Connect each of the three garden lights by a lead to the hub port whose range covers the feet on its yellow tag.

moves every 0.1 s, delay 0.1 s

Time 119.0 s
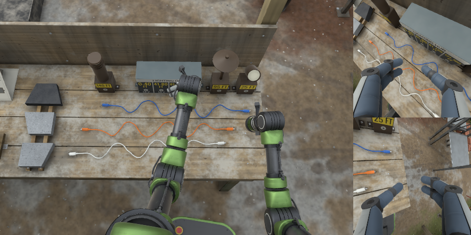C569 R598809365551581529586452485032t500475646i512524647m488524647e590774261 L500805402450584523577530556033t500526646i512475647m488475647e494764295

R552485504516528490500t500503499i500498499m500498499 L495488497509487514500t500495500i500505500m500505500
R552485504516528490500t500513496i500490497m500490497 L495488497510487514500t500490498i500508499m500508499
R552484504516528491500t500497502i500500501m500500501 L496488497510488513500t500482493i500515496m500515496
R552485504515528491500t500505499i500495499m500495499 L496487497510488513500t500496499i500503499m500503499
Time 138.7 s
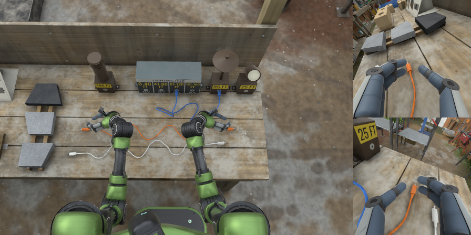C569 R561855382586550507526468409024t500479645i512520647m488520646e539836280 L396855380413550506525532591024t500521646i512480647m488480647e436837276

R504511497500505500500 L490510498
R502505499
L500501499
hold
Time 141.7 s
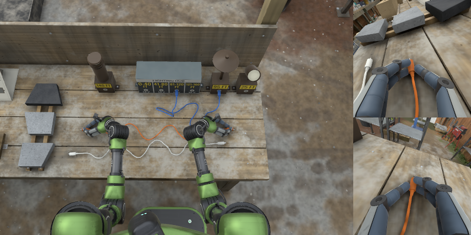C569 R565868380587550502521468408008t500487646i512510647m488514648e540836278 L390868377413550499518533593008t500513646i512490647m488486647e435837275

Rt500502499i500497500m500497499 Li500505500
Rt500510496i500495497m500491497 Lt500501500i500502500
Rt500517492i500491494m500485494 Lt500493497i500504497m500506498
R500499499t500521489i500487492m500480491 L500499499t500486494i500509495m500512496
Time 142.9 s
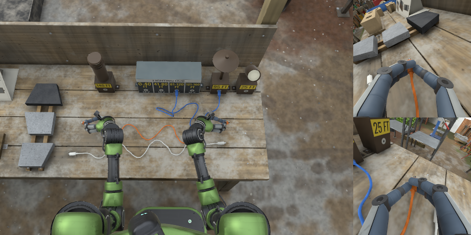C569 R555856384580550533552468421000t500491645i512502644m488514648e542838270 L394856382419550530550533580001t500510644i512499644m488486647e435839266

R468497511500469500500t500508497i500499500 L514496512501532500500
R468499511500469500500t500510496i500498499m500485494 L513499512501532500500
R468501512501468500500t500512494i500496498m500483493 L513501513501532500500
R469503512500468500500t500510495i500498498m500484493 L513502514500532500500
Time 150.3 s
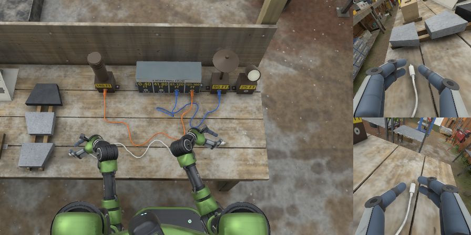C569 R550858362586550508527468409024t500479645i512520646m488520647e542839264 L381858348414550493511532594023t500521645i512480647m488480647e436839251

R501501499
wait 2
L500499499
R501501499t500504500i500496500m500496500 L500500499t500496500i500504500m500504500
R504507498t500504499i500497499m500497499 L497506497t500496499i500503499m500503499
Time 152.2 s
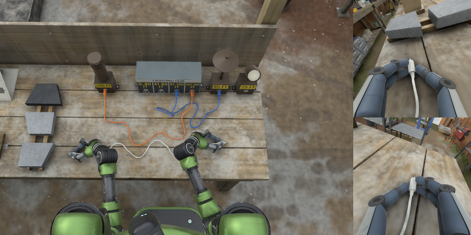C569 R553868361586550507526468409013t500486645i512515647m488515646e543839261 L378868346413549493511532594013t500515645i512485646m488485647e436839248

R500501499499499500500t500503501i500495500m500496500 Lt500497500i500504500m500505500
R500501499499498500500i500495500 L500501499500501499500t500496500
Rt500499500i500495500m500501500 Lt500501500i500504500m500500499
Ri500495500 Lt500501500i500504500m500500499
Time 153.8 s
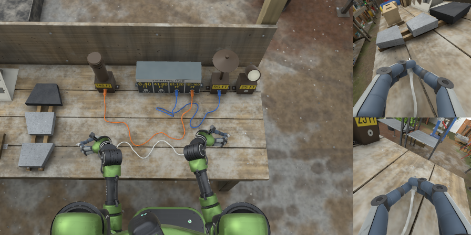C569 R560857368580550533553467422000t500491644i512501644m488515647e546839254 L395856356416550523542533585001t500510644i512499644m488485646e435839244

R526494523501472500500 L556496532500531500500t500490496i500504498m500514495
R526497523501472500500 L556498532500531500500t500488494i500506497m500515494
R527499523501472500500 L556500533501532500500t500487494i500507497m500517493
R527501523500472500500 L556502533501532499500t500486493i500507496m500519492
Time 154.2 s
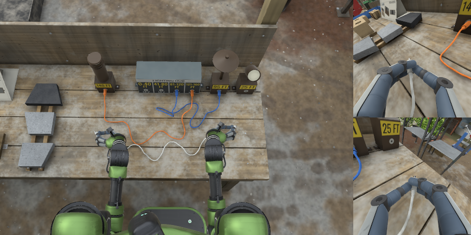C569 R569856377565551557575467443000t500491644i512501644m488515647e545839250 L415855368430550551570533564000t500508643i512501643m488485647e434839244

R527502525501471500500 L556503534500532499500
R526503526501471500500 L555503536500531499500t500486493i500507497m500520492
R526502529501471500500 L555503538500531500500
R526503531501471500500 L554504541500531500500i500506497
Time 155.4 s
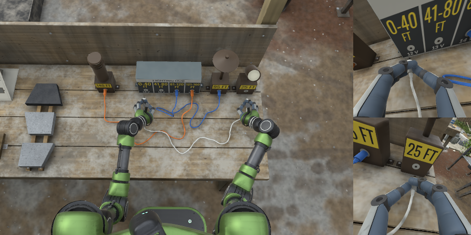C569 R590860412501550587593468517000t500490644i512501644m488514647e564831291 L462860412498550587593532484000t500508643i512502643m488486647e438836281

R500500511i500499499 L501500512t500491497i500502499m500516493
L499500505t500497499i500498501m500512495
hold
hold
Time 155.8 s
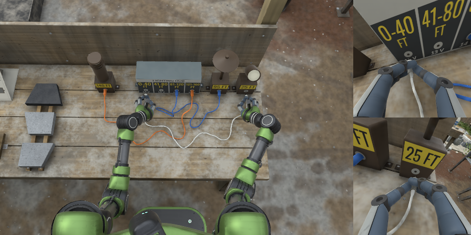C569 R590860415500550587593468518000t500490645i512501644m488514647e566829294 L462860415500550587593533481000t500510644i512500643m488486646e438835284

Lt500495498m500511496
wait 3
L499499499
hold
hold
R499498504499500500500t500510496i500497499m500486495 L499499503t500490496i500503498m500514494
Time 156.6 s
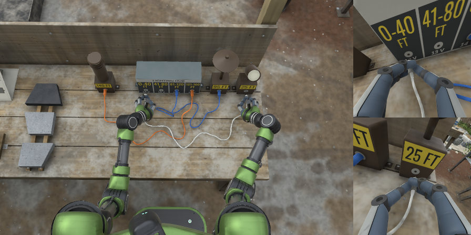C569 R590860415500550587593468518000t500490645i512501644m488514647e566829294 L462860415500550587593533481000t500510644i512500644m488486646e438835284

R498497509t500511495i500496498m500485494 L499498507t500489496
R498497511499499500500t500511495 L499498509
R499499509m500484494 L499499508i500503499m500515494
R500499506 L499499507
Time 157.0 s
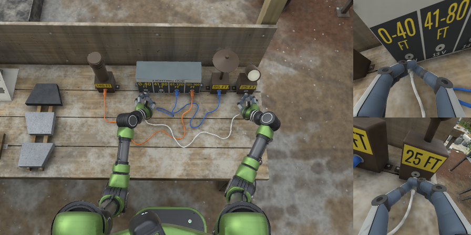C569 R590860419500551586593468519000t500491644i512500643m488514647e567827297 L462860418500550587593533481000t500510644i512501643m488486646e438834287

R499499505 L500499506
R499499505 L500500506
R498499507 L500500506
R498499508500500499500t500514493i500494497m500482492 L500500507t500487494i500505497m500518492
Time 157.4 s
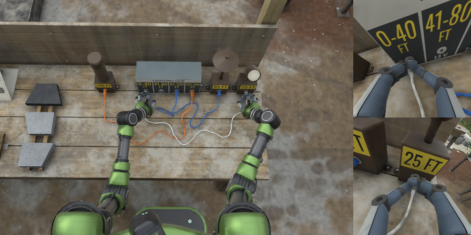C569 R590860420500551586593468519000t500491644i512499643m488514647e567826298 L462860420500550586593533481000t500510645i512501643m488486646e438833289

R498499509t500517492i500492496m500479491 L500500508t500484492i500508496m500520491
R499499510t500519490i500490495m500477490 L500500509t500481490i500510495m500523490
R499499510t500522488i500489494m500475488 L500499510500501500500t500478488i500511494m500525488
R499499511t500524486i500487493m500473487 L500499511t500476486i500512492m500527486
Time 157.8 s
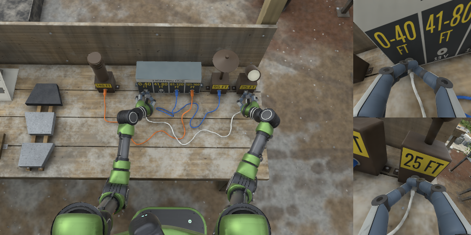C569 R589860421500552585593468519000t500492644i512497642m488514646e567825300 L462860421500551586593532481000t500509644i512503642m488487646e438832291

R499499512t500525485i500487492m500472486 L499499511t500475486i500513492m500528486
Rt500526483m500474488 L499500509
L499499507t500476486
R499499504 L500499504501500500500t500474484m500525489
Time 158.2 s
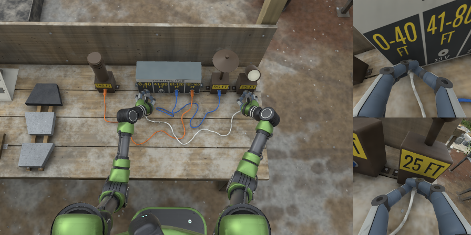C569 R589860422500552585593468519000t500493643i512496642m488514646e568825301 L462860422501551586593532480000t500508643i512505641m488487646e438832293

R499499501 L500499501
R499499501 L500499500
R499499501
L499499501
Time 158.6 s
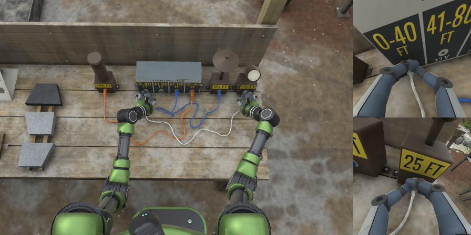C569 R589860422500552586593468519000t500493643i512496642m488515646e567825300 L462860422500551586593532480000t500508643i512505641m488486646e438832292

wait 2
R499499501t500513494i500494497m500485495 L499499500t500486493i500506497m500514495
R499499500t500501500i500499500m500499500 Lt500499500i500501500m500501500
Rt500499500i500501500m500501500 Lt500501500i500499500m500499500
R499499500t500498500i500502500m500502500 Lt500502500i500498500m500497500
Rt500497499i500503499m500503499 Lt500503499i500496499m500497499
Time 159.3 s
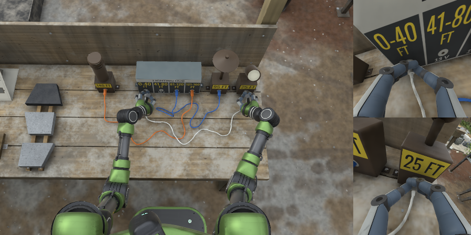C569 R589860422500551586593468519000t500491643i512498642m488517647e567825300 L462860422501551586593532480000t500510644i512503642m488484647e438832291

Rt500492500i500514501m500507499 L499500499t500508500i500486501m500492499
Rt500482501i500523503m500517499 Lt500518501i500473504m500484500
R500496497t500482502i500527504m500516500 L499497497t500518502i500472505
R500488492t500486502i500521503m500509500 L499487491499500500500i500479503m500492500
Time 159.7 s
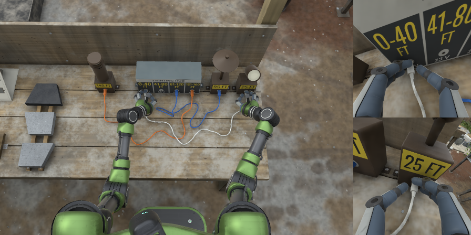C569 R589860422500551586593468520030t500476644i512517645m488530646e567825300 L462860422501550586593532480031t500525645i512482645m488472646e438832291

R501477486499500500500i500513502m500501500 L498476483498500500500t500507501i500488501m500498500
R503465477496500500500t500496501i500507501 L495463471495500500500
R507456469494500500500t500498500 L491455460491500500500
R510453465492500500500 L487452453487500500500
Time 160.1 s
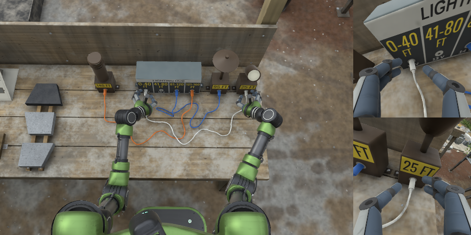C569 R590850416500554584593468521045t500469646i512529647m488531646e567827297 L461850414501555584592531478044t500531646i512470646m488469646e437834287

R512455464490500500500 L485455451485500500500
R512462467490500500500 L485462456485499500500
R511468472490500500500 L487470462486499500500
R509476478492500500500 L490477471488500500500
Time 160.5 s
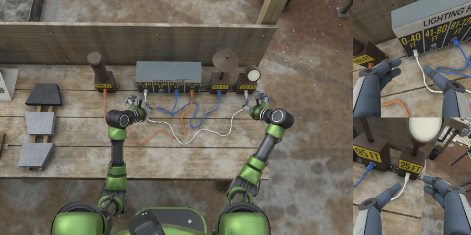C569 R595837404500563577593471524045t500468645i512530647m488531646e569827296 L456837398501568573593527474044t500531646i512470646m488469646e436834286

R507482484494500500500 L492483478491500500500
R504489490 L495490487
hold
R500498498
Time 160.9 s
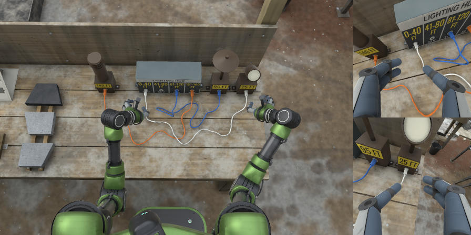C569 R597833400500567574593472525045t500468645i512530647m488531646e571826297 L455833393501574568593525472044t500531646i512470646m488469646e436834287

L499499499
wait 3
R498499499
hold
hold
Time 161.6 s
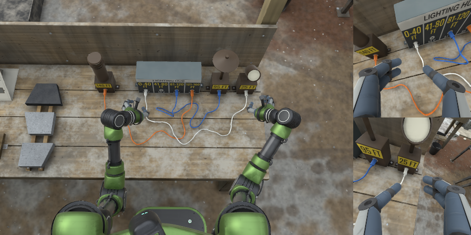C569 R597833400500567574593472525045t500468645i512530647m488531646e571826297 L455833393501574568593525472044t500531646i512470646m488469646e436834287

hold
hold
R499498499
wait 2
R499499499
hold
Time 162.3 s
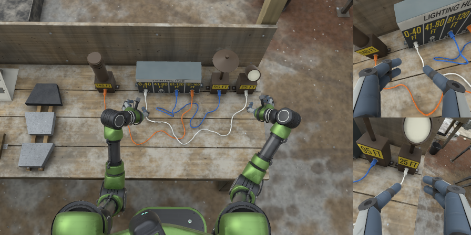C569 R596833400500567574593472525045t500468645i512530647m488531646e571826297 L455833393501574568593525472044t500531646i512470646m488469646e436834287

hold
hold
hold
hold
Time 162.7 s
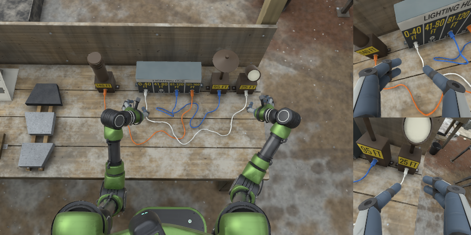C569 R596833400500567574593472525045t500468645i512530647m488531646e571826297 L455833393501574568593525472044t500531646i512470646m488469646e436834287

hold
hold
hold
hold
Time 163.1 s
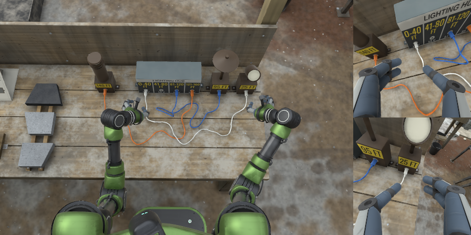C569 R596833400500567574593472525045t500468645i512530647m488531646e571826297 L455833393501574568593525472044t500531646i512470646m488469646e436834287

done
